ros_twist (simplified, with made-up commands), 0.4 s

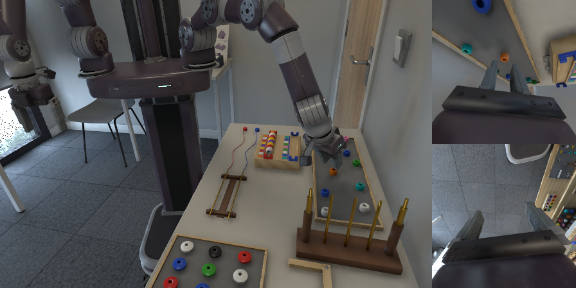R 316 -266 204, 0 0 -100, 0 100 0, 94. L 363 569 63, -30 42 -86, -81 -59 0, 30. Base. Camera 1039 290 519, -87 -6 -49, -3 100 -8

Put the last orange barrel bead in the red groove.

right_twist: {linear: {x: 0.000, y: 0.000, z: 0.000}, angular: {x: 0.00, y: 0.00, z: 0.00}}
right_gripper: {position: 0.094}
left_twist: {linear: {x: -0.004, y: 0.004, z: -0.028}, angular: {x: 0.00, y: 0.00, z: 0.00}}
left_gripper: {position: 0.030}
cmd_vel: {linear: {x: 0.000, y: 0.000}, angular: {z: 0.000}}
